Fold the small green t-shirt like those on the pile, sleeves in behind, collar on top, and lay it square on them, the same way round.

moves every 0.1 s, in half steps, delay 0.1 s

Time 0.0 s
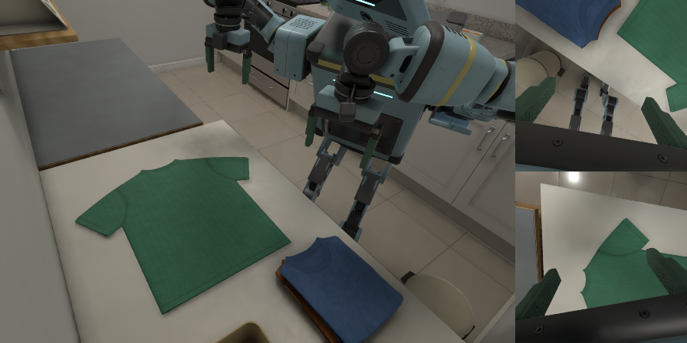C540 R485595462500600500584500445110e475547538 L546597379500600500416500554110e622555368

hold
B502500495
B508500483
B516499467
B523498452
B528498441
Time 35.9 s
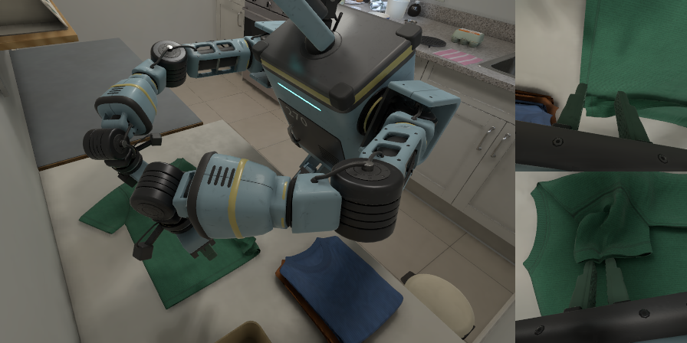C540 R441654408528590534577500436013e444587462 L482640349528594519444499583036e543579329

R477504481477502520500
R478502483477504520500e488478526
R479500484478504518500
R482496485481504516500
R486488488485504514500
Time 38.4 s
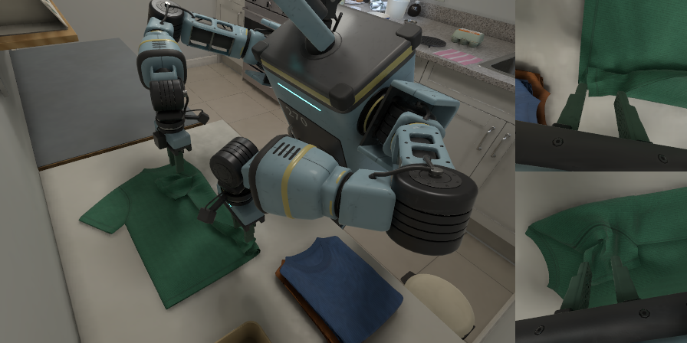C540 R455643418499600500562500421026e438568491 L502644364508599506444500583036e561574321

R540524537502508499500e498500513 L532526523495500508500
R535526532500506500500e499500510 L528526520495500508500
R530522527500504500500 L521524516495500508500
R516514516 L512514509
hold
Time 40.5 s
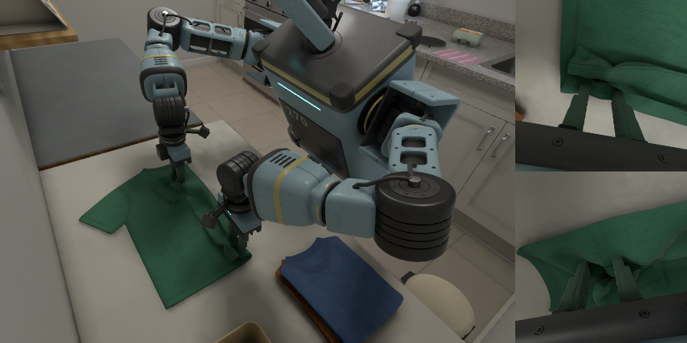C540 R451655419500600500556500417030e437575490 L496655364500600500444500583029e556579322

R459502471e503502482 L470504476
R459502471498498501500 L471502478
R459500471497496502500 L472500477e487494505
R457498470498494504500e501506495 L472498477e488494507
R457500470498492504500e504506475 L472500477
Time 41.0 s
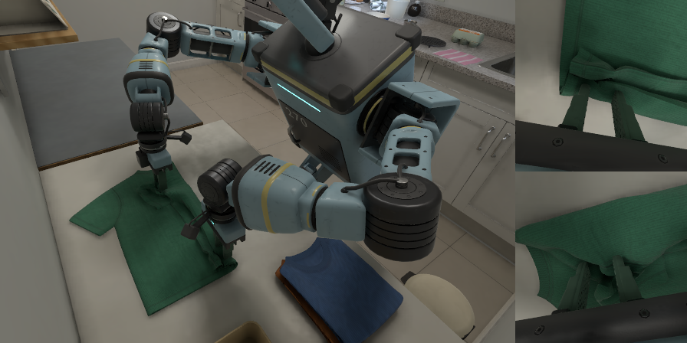C540 R441656411499600499558500418030e437576485 L488656359500600500444500583029e553579323

R457500467498492504500 L475500478
R460496468496490505500 L476494475498500501500
R463490469493486509500 L473488474496500505500
R463480469490484511500 L473478474
R465472468490482511500 L475472473496500505500
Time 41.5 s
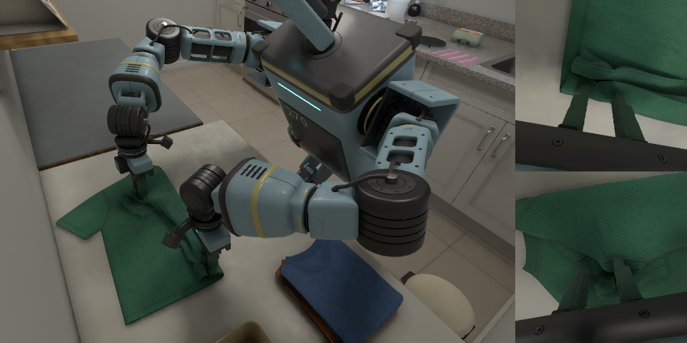C540 R428654402494600495567500425030e438578479 L480654351498600499444500583029e551579324

R465470468492482510500 L474470471495500508500
R466472469491482508500 L474472471497500506500
R467480471491484508500 L474480471496500505500
R467488471491484508500 L473490474496500505500
R469496472491484508500 L473496474496500505500
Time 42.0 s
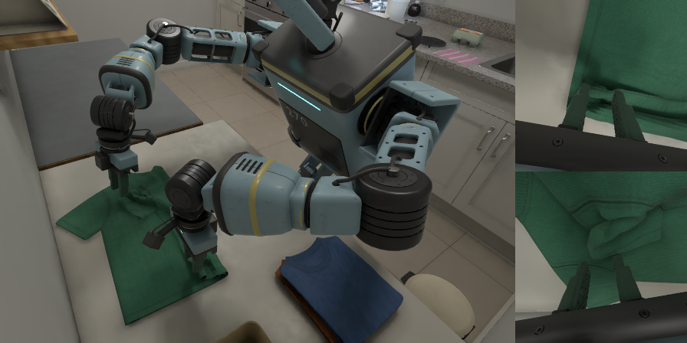C540 R419647393488598485578500437030e439578476 L473647344493600495444500583029e549577325

R469500472491486508500 L473500474496500505500
R470502473491486505500 L474500476497500506500
R471500475491486505500 L476502475497500506500
R474502476491486505500 L477502477496500505500
R477504477493488504500 L478504478496500505500
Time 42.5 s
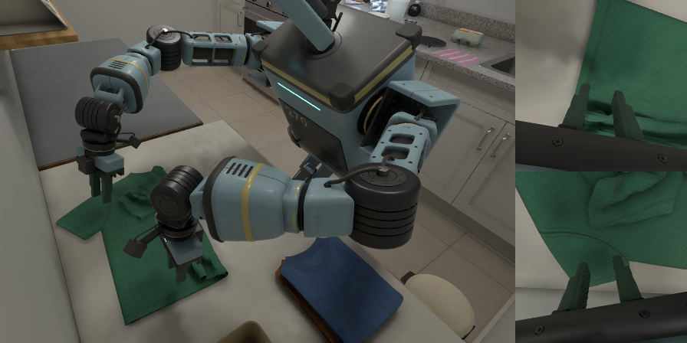C540 R410647386485596475586500449030e440582473 L466647337488599492444500583029e547579327

R479504480493490504500 L479504480498500504500
R481504483493492504500 L483504482498500504500
R489502490497494502500 L489502490
hold
R500500500
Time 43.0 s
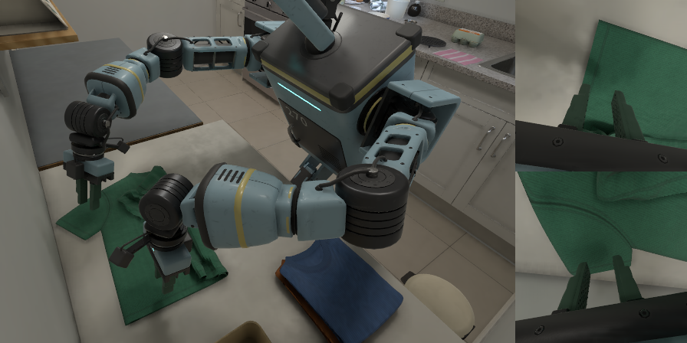C540 R406648382485594469590500457030e440585471 L461648333485598490444500583029e545580327

R498500501 L500500500
R497500499498502501500 L496500498
R491500496497504502500 L486500492499500503500
R483500494493506504500 L476500486496502505500e485498509
R479500492491508505500e500496500 L468502482493502509500e481498511
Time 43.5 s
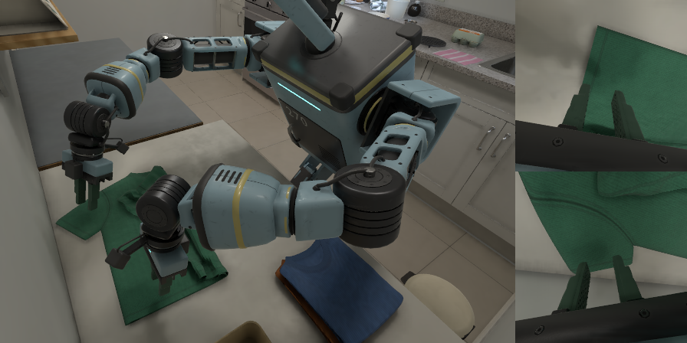C540 R404648381483593467589500454030e440585471 L459648331483598489445500583029e543580329

R476500491490510506500 L463502480494502510500
R475500489489512509500 L462502479494504510500
R474506492489512509500 L464506479493504511500
R476504491488512507500 L465506481491502512500
R480506493486514508500 L469506483491502512500
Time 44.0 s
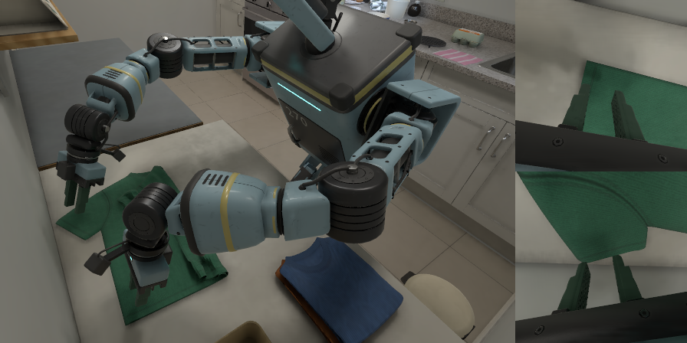C540 R397648379473588460583501445030e440586471 L449649326473595483447500585029e539582331

R483506494486514508500 L476508486491502512500
R485508495488514507500 L482510490493502511500
R492512498490510506500 L490512494494502510500
R497516499493506504500 L496514498495502508500
R499522498498504504500 L497520499
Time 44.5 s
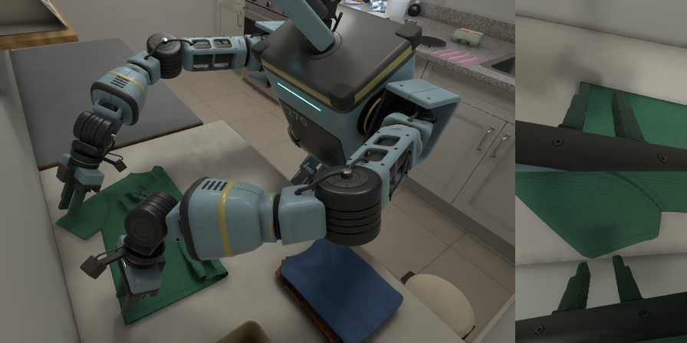C540 R394651378463581455577500436030e439587473 L444652324464591478449500586029e539584331

R499526498 L499524498
R500528500 L500524500
R500524500 L500520500
R500514500 L501512502
L501506502
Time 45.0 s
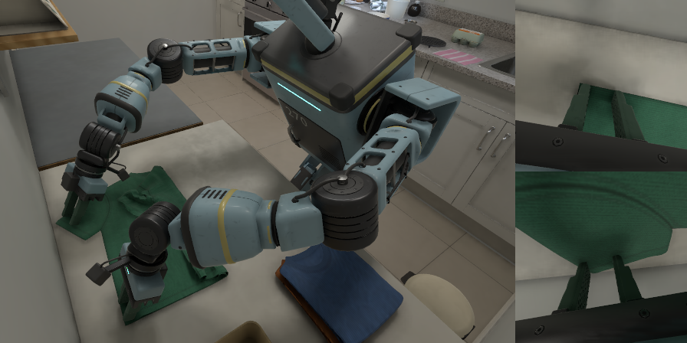C540 R394657377462581455576500436030e440590472 L444657323463590478449500586029e539587331

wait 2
R500506500502500499497 L498506504502500499497
L495506508
L493506509
R500506500500500500497 L493506509
L494506510
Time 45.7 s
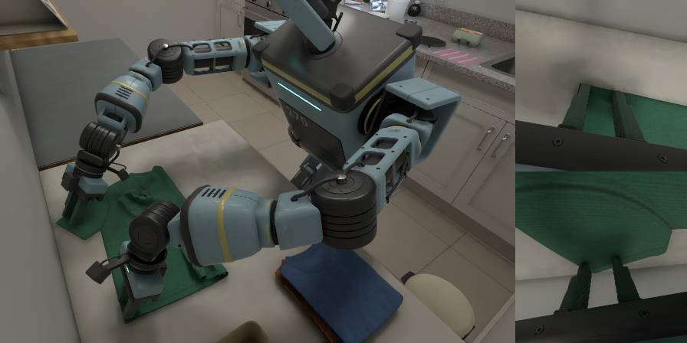C540 R394657377462581455576500435027e440590472 L443657324463590478448500586029e538587332

R500506500502500499497 L496506509
L498506504500500500497
R500506500502498499497
L498506501502500499497
R500506500499500498497
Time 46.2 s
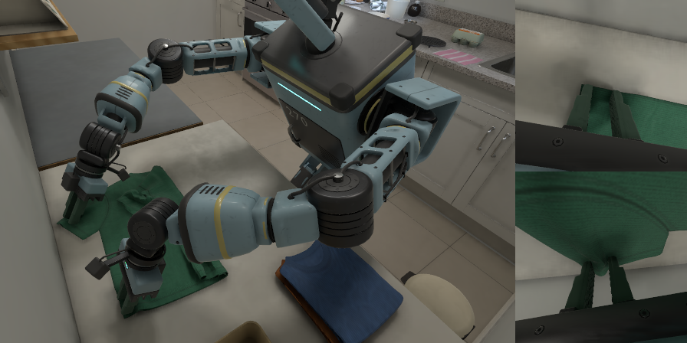C540 R394657377462581455577501436019e440590472 L442657326463590478448500586021e537587332

L500506500499502498497
R500506500502500499497
L500506500502500499497
R500506500500500500497
L502506499500500500497
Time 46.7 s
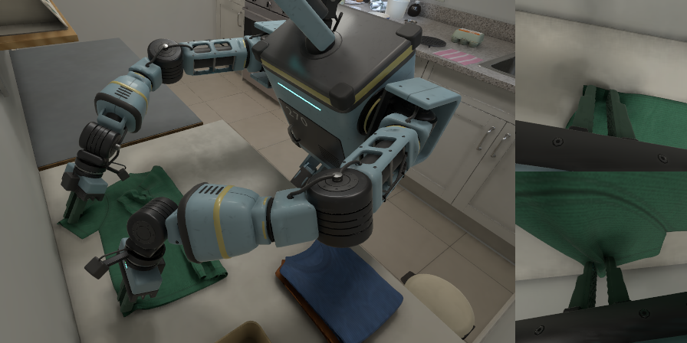C540 R394657377462581455577500436011e440590472 L442657326463590478449500586016e537587332

R498506501502500499497
L500506500501500497497
R500506500502500499497
L500506500500500500497
L502506499500500500500
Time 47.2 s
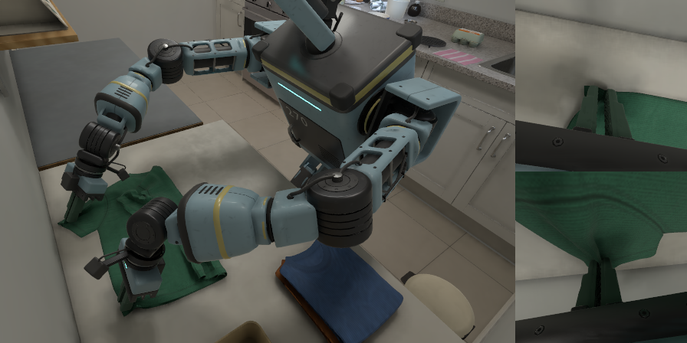C540 R394657377462581455577500436003e440590472 L442657326463591478449500586011e537587333

L502506499
L502506499501500497497
R504500502500500500505 L503502501
R511490507 L508492505500500500500
R518478510500502500500 L514484508
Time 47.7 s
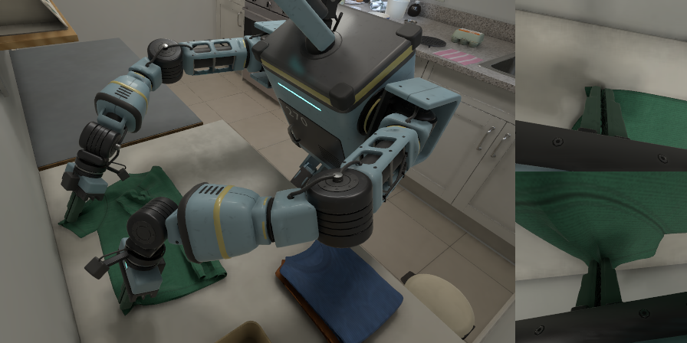C540 R395657378462581455577500436003e439589473 L443656326464591478449500586004e538587332

R520468514 L517476509499500503500
R521466516502502499500 L518472510499500503505
R524466516502504499500 L519472512498500501500
R526464517500504500500 L520472514498500501500
R527462519500504500500 L523472515
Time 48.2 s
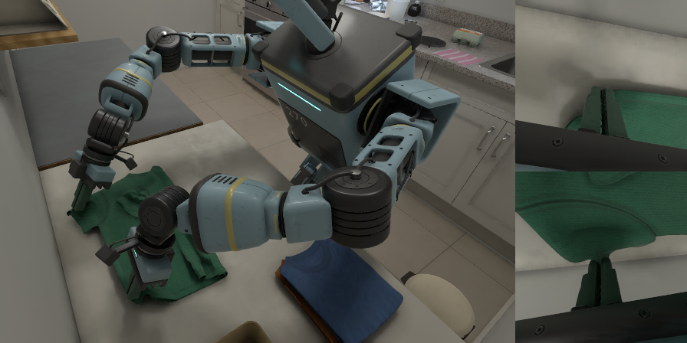C540 R400649381461581456575500434003e438582478 L447650329462590477449500586004e542582329

R530460519500504500500 L525470518499498503500
R533460520500504500500e497484511 L525468518e521470492
R535458524500506500500e502462522 L526468517498500501500
R536458525499506498500 L527468519498500501500
R538456524501504497500 L530470519499498503500
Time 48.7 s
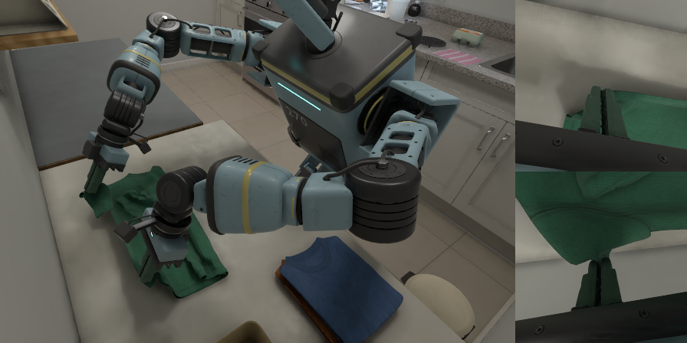C540 R409637388458580458571500430003e438571487 L454641334460588476448500586004e549574326

R539456526502504499500 L529468522499498503500
R539454526500506500500 L529468522499500503500
R539456526500506500500 L529468522497500502500
R540456528502506499500 L531468521
R540456528502506499500 L531470521499498503500
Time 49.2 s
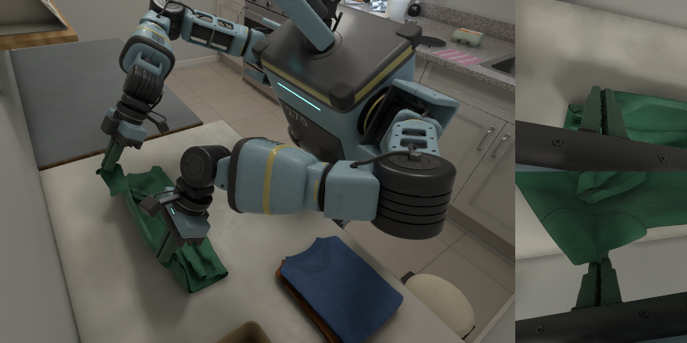C540 R419626394457581460568500427003e439565492 L462633339458587474447500585004e555570324

R539456526500506500500 L530470519499498503500
R539460526500506500500 L528470520499500503500
R539460526500506500500e514466515 L528472520499498503500
R539460526500508500500 L527474519498498501500
R539462526502508499500 L527474519498498501500e515478502
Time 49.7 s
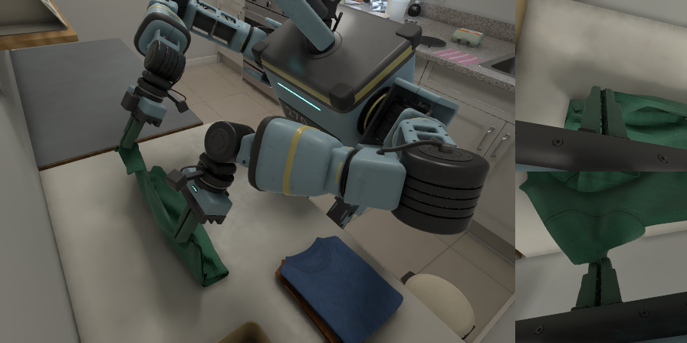C540 R431613402454581462563500423003e442554499 L471624345456585472446500584004e562565323

R535466524502506499500 L525476518498498504500
R532468523500504500500e503494512 L524478516
R532470523500506500500e494510510 L524480516
R529472522502506499500e494512506 L521482516498498501500
R527474519502504499500e498504504 L520482514
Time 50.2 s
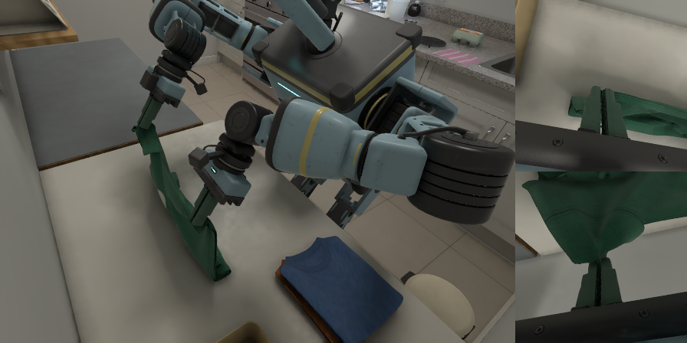C540 R440604408452581465559500419003e443553501 L478618350455584470445500584004e566561323

R525476515500504500500 L517484513498500501500
R524480516500504500500 L516486511499500503500
R517484513e501500502 L514490508
R508492505
hold
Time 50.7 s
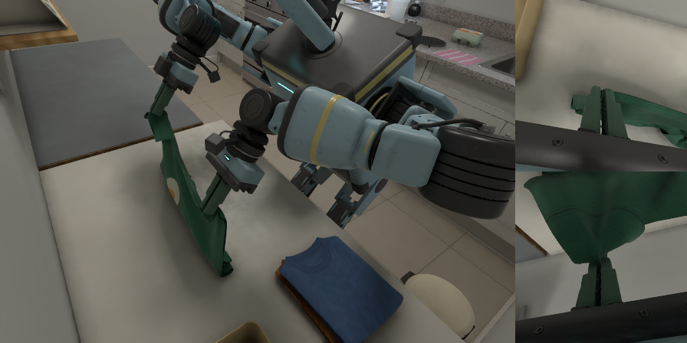C540 R446598413451581467556500417003e443553503 L483614353453583469445500583004e569559323

L498500501
hold
hold
hold
hold
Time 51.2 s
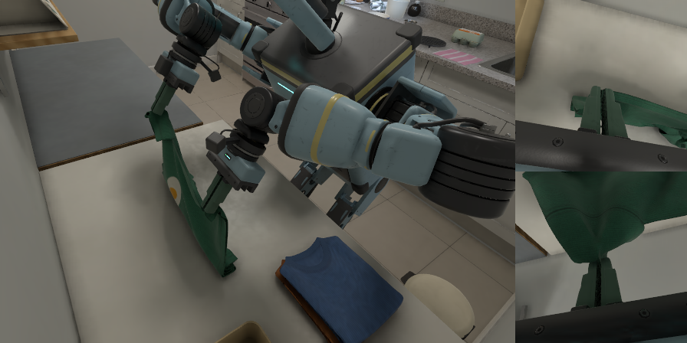C540 R446598413451581467556500417003e443553503 L482614353453583469445500583004e569559323

hold
hold
hold
hold
hold
